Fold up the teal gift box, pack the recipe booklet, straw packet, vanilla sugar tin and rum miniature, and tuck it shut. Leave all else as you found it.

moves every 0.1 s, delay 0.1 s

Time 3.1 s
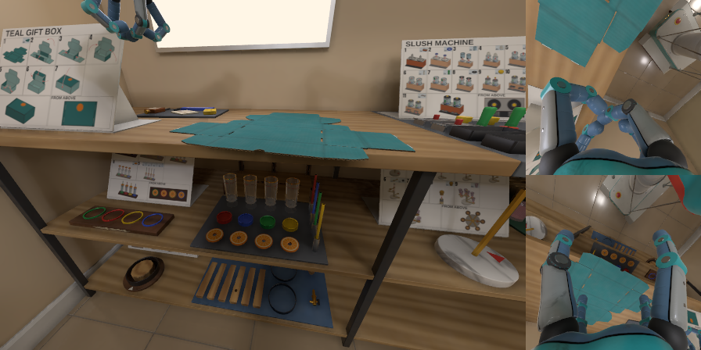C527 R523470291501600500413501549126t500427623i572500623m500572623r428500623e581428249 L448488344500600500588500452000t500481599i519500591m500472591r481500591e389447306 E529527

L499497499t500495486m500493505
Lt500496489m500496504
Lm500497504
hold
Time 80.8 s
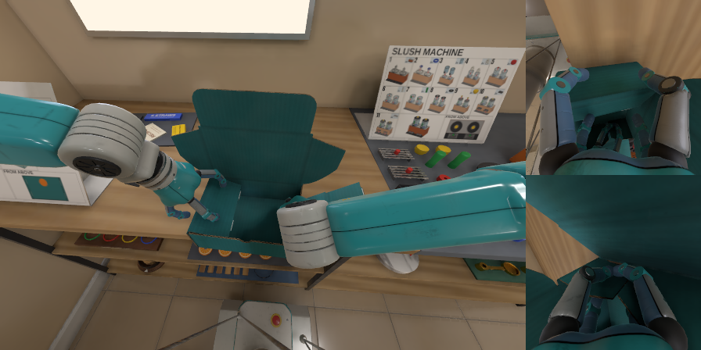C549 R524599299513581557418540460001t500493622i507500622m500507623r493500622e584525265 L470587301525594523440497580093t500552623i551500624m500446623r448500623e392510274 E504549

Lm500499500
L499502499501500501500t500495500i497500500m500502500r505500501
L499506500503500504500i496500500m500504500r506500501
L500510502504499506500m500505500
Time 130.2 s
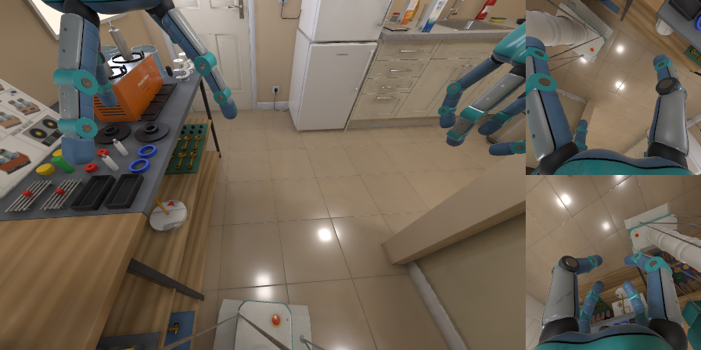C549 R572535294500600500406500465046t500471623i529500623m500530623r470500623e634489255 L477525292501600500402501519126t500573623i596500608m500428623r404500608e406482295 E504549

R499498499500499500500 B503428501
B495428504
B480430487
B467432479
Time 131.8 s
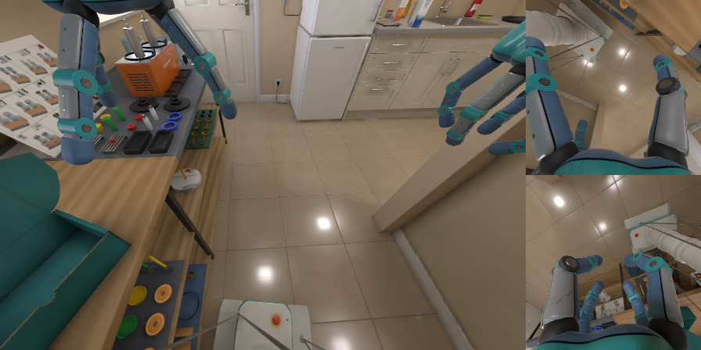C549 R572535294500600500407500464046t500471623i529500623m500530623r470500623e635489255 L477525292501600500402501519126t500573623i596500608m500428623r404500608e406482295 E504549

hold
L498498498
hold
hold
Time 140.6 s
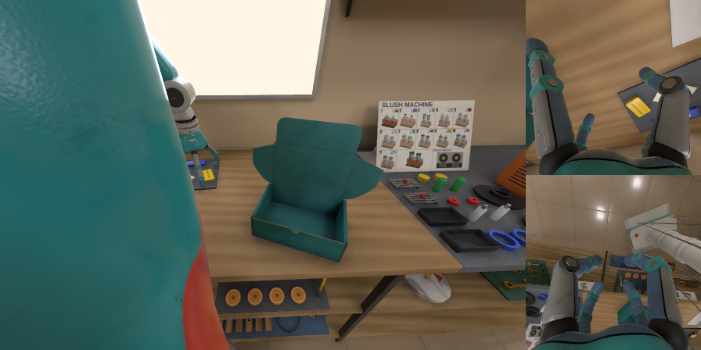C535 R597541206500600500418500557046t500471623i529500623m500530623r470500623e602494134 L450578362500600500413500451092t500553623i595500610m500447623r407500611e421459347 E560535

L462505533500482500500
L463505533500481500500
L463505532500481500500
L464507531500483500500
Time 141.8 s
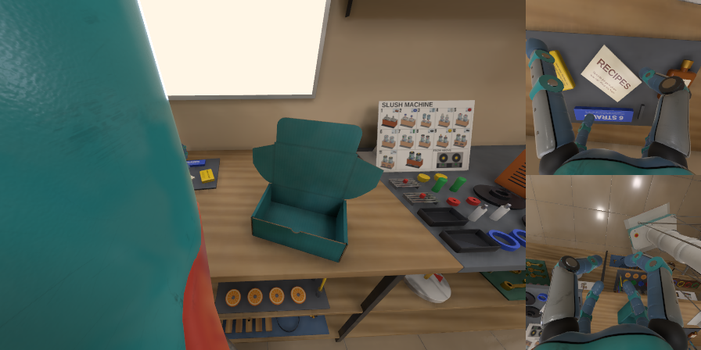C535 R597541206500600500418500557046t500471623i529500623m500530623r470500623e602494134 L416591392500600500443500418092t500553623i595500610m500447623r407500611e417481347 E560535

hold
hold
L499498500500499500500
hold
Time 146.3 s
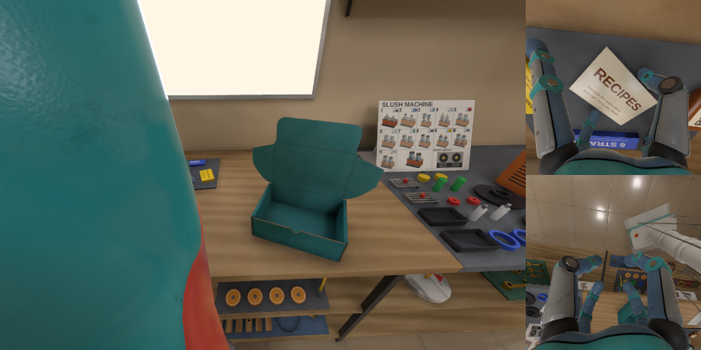C535 R597541206500600500418500557046t500471623i529500623m500530623r470500623e602494134 L417607392500600500447500415075t500551623i595500610m500463623r407500612e422498345 E560535

Lm500506500
Lm500503500
Lt500494500i501500499m500507498r497500497
Lt500488499i498500501m500513496r499500500
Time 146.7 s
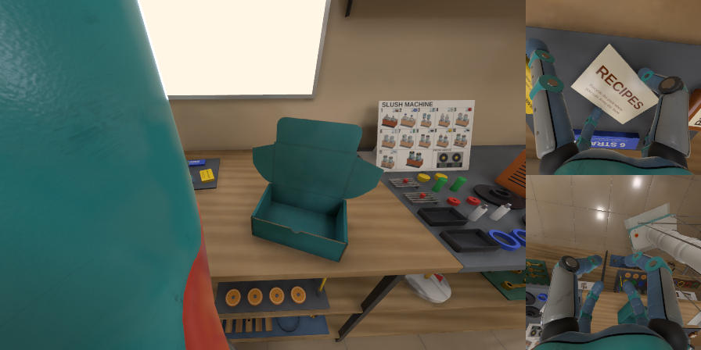C535 R597541206500600500418500557046t500471623i529500623m500530623r470500623e602494134 L417607392500600500447500415072t500552623i595500610m500467624r407500612e422498345 E560535

Lt500485499i495500504m500517494r503500502
Lt500490499i495500504m500511496r504500503
Lt500495500m500504499r505500503
Lt500499500m500505499r505500503
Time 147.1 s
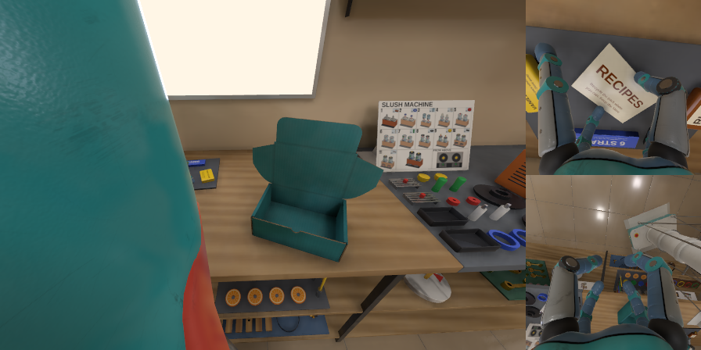C535 R597541206500600500418500557046t500471623i529500623m500530623r470500623e602494134 L417606392500600500447500415059t500544623i588500615m500472622r410500614e421498346 E560535

Lt500497500m500506498r505500503
Lt500496500i501500499m500508498r505500503
Lt500495500m500509497
L499499499t500494499i500500499m500511496r505500503
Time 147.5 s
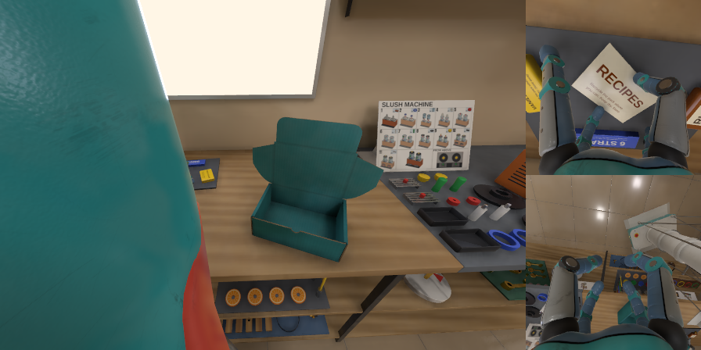C535 R597541206500600500418500557046t500471623i529500623m500530623r470500623e602494134 L417606392500600500447500415059t500544623i586500617m500472622r416500617e422498346 E560535

L499497499t500493499i501500500m500512496r505500503
L500496499i501500500r505500503
L501490499r504500502
L506472495
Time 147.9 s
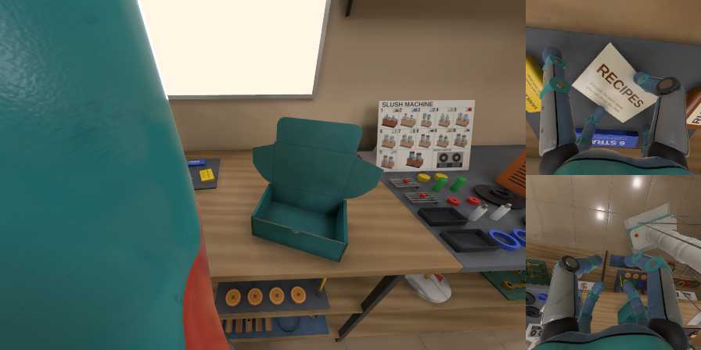C535 R597541206500600500418500557046t500471623i529500623m500530623r470500623e602494134 L417605392500600500447500415059t500544623i586500617m500472622r421500621e421495346 E560535

L514458489
L525460480500501500500i500500499r502500501
L534471472500502500500
L540481469500502500500
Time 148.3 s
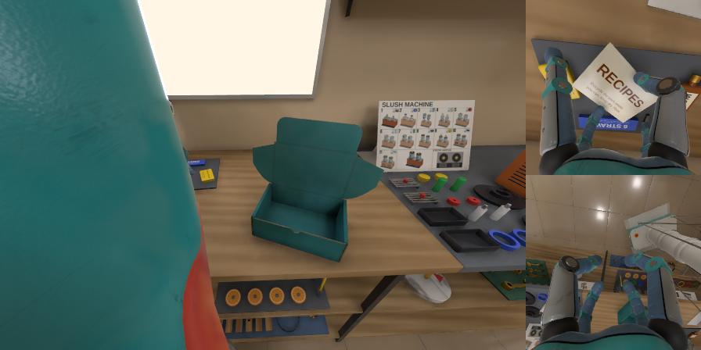C535 R597541206500600500418500557046t500471623i529500623m500530623r470500623e602494134 L425591386500600500446500416059t500544623i583500619m500472622r424500621e420473348 E560535

L543488467499502500500
L543491466499503499500
L543491467500503499500
L543491467500503500500
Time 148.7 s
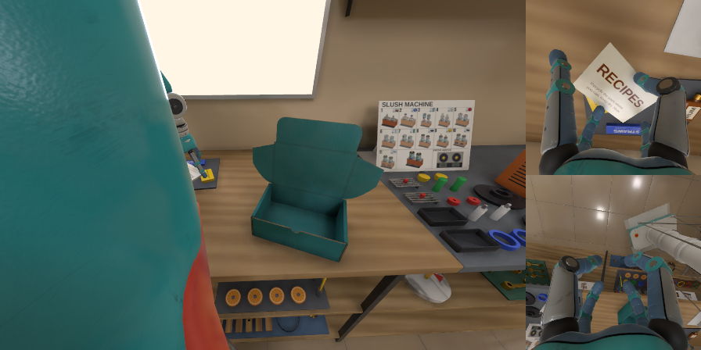C535 R597541206500600500418500557046t500471623i529500623m500530623r470500623e602494134 L444585371500600500442500418059t500544623i581500620m500472622r425500622e422466349 E560535

L543490467
L544490468499502500500
L543491468499503500500
L543492468500503500500
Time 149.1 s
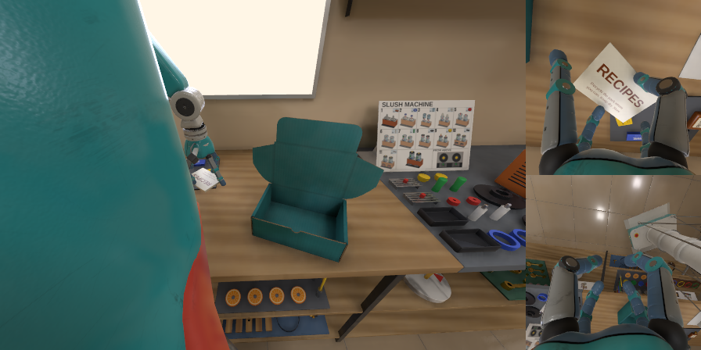C535 R597541206500600500418500557046t500471623i529500623m500530623r470500623e602494134 L463582357500600500439500421059t500544623i581500620m500472622r425500622e425468351 E560535

L544492468500503500500
L544493469500503500500e517522508
L545493470500503500500e523523509
L546494473500503500500
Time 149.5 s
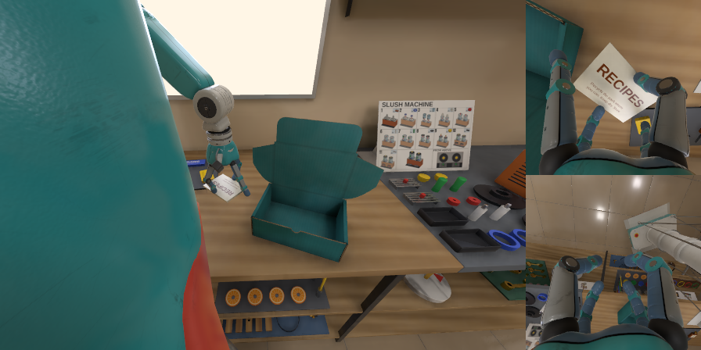C535 R597541206500600500418500557046t500471623i529500623m500530623r470500623e602494134 L482579343500600500436500424059t500544623i581500620m500472622r425500622e432477354 E560535

L548494476500503500500
L550494480
L552493485500502500500
L553494491500503499500
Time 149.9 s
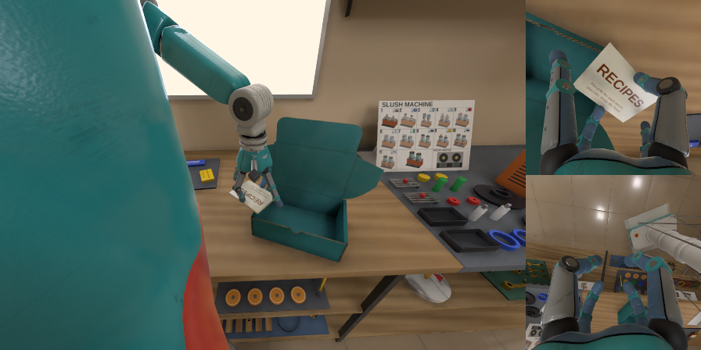C535 R597541206500600500418500557046t500471623i529500623m500530623r470500623e602494134 L504577334500600500433500426059t500544623i581500620m500472622r425500622e447490356 E560535

L553498495500503499500
L548509497500502500500
L539517499
L521512500
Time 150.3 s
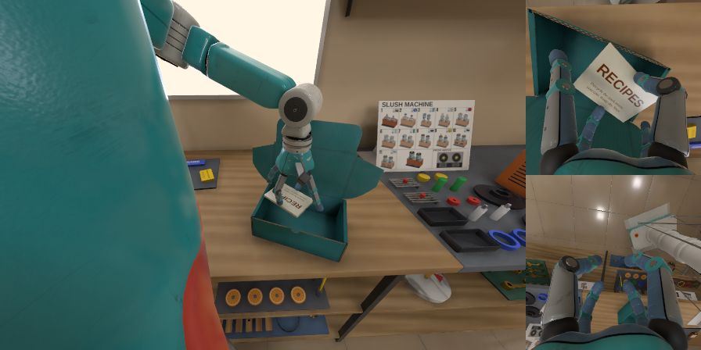C535 R597541206500600500418500557046t500471623i529500623m500530623r470500623e602494134 L526579332500600500430500428059t500544623i581500620m500472622r425500622e465500354 E560535

L506503500
hold
hold
L499513500
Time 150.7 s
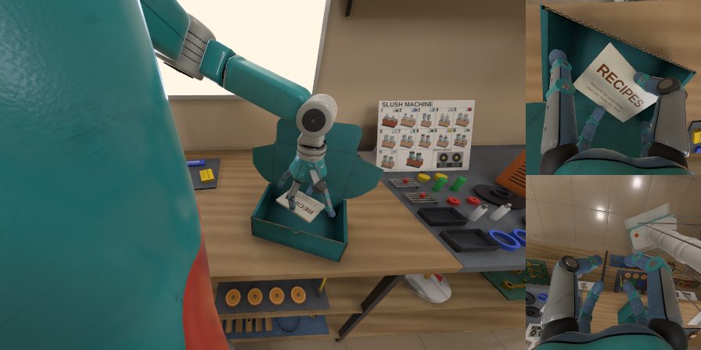C535 R597541206500600500418500557046t500471623i529500623m500530623r470500623e602494134 L530582332500600500430500428059t500544623i581500620m500472622r425500622e467501354 E560535

L499527500
L499532499
L499531499500501500500e507514493
L499531499e507515492
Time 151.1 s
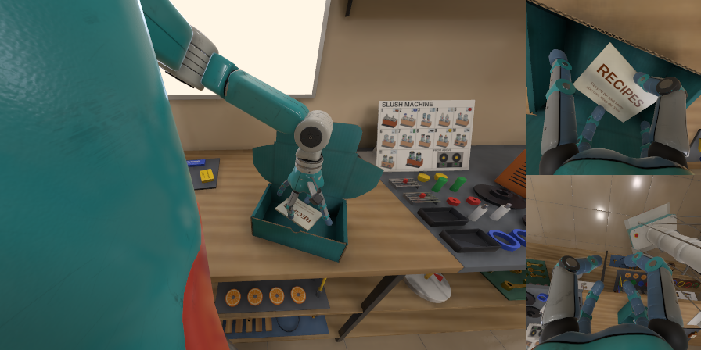C535 R597541206500600500418500557046t500471623i529500623m500530623r470500623e602494134 L530593332500600500430500429059t500544623i581500620m500472622r425500622e468508350 E560535

L500529500
L499522500
L499514500
L499510499
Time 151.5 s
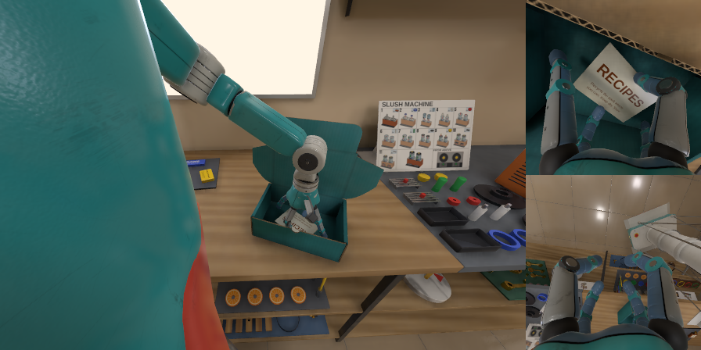C535 R597540206500600500418500557046t500471623i529500623m500530623r470500623e602494134 L529604332500600500430500429059t500544623i581500620m500472622r425500622e470513347 E560535

L500509499
L500505500
hold
hold
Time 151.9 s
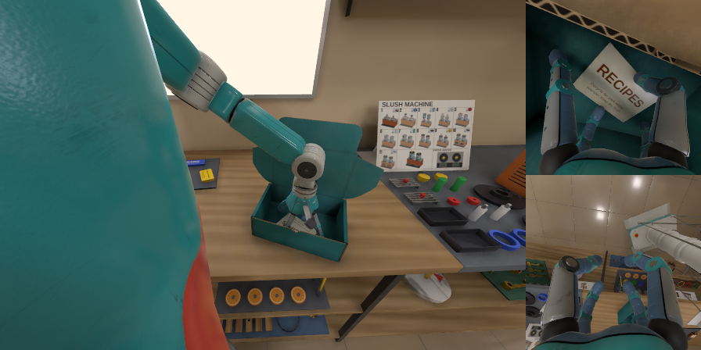C535 R597541206500600500418500557046t500471623i529500623m500530623r470500623e602494134 L530608332500600500429500429059t500544623i581500620m500473622r425500622e471515346 E560535

L499499500t500493500i505500497m500509497r498500499
Lt500498500i506500496m500497500r490500495
L499498500t500503500i511500493m500483501r483500490
Lt500506500i513500490m500478501r485500490
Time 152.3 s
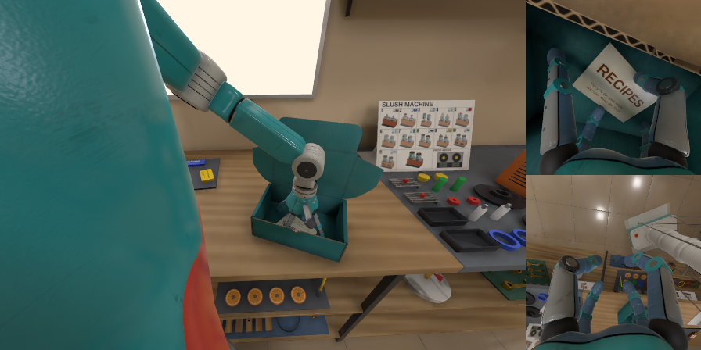C535 R597541206500600500418500557046t500471623i529500623m500530623r470500623e602494134 L529608332500600500430500429059t500544623i584500618m500471622r419500620e471515346 E560535

Lt500507500r488500491
Lt500505500
Lt500503500r494500495
Lt500501500i502500498r497500497
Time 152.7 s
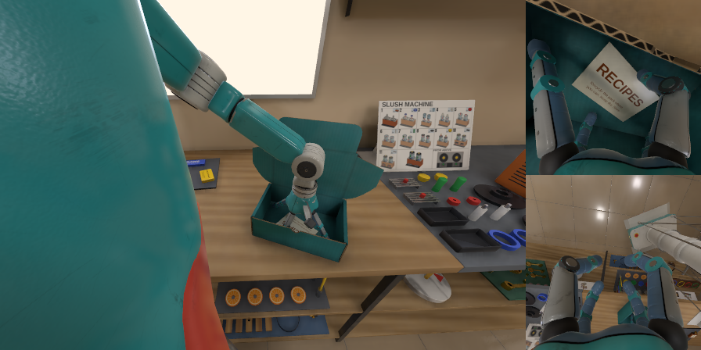C535 R597541206500600500418500557046t500471623i529500623m500530623r470500623e602494134 L529608332500600500430500429086t500551623i595500610m500451623r406500610e471515346 E560535

L500496499t500494500m500505500r499500499
L500482499t500487500m500512500
L500466500m500512500
L499460501t500496500m500503500
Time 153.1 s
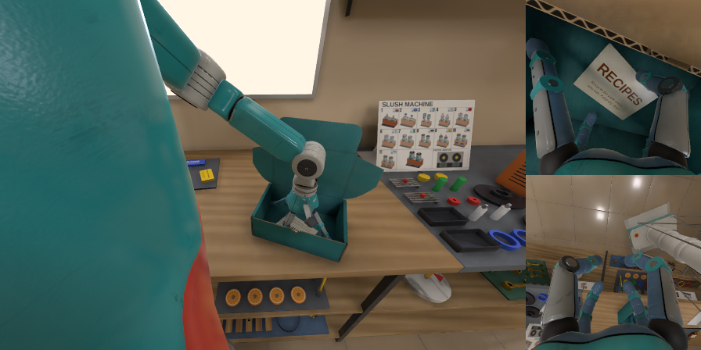C535 R597541206500600500418500557046t500471623i529500623m500530623r470500623e602494134 L529603332500600500430500429072t500543623i594500610m500457623r405500610e469511349 E560535

L497459500t500496499i501500499m500507499r499500499
L487458499t500497500i502500498m500503500e485471514
L475458500m500505500e476468514
L461465502500497500500t500492499i500500499m500511498r501500500
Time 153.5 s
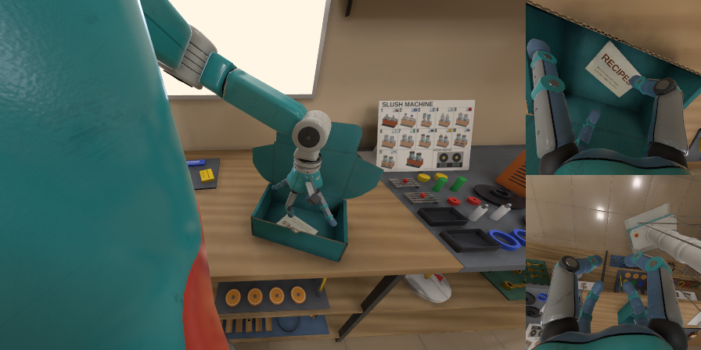C535 R597541206500600500418500557046t500471623i529500623m500530623r470500623e602494134 L526585332500600500430500429061t500537623i594500611m500464623r406500610e462499354 E560535

L452475504499494500500t500499500i502500498m500502500r498500498
L448483507499491500500i503500497m500498500r497500497
L447487510500490500500i505500495m500495501r497500497
L448488514500489500500i503500497r497500497
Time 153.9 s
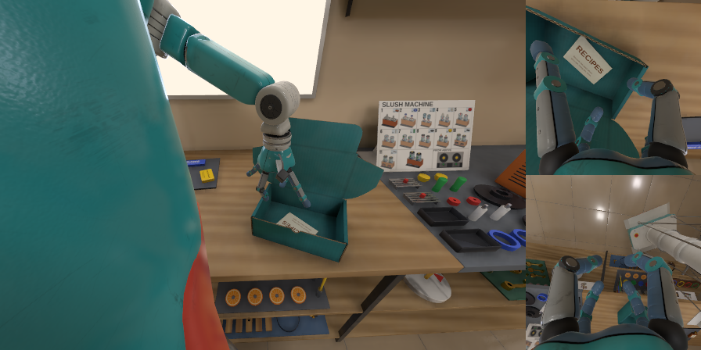C535 R597541206500600500418500557046t500471623i529500623m500530623r470500623e602494134 L505575335500600500437500422055t500535623i592500612m500467623r407500611e443485356 E560535

L450488519500489500500i503500497
L452488524500489501500i503500497
L454488528500489501500i505500495r495500495
L457488533500489500500
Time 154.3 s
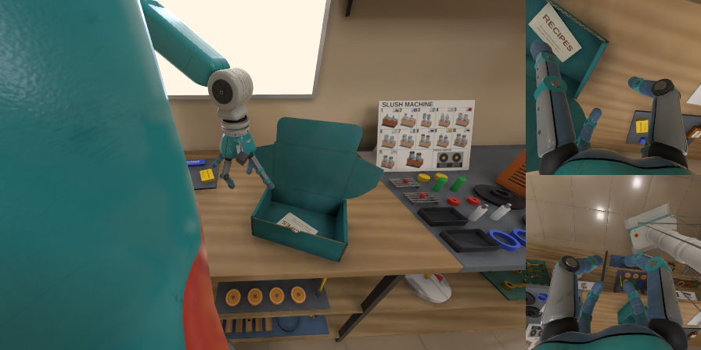C535 R597540206500600500418500557046t500471623i529500623m500530623r470500623e602494134 L484570344500600500451500413058t500536623i592500612m500465623r408500612e428467352 E560535

L459487536500489500500
L461487538500489500500i503500497r497500497
L463488539500489500500i503500497r497500497
L463488540500489500500
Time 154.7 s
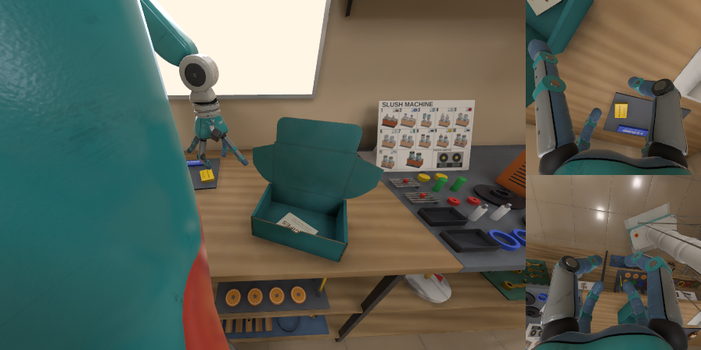C535 R597540206500600500418500557046t500471623i529500623m500530623r470500623e602494134 L466565360500600500467500406058t500536623i593500611m500465623r407500611e423453346 E560535

L464488540500488500500
L465488541500488500500
L464489541500489500500
L464489541500489500500
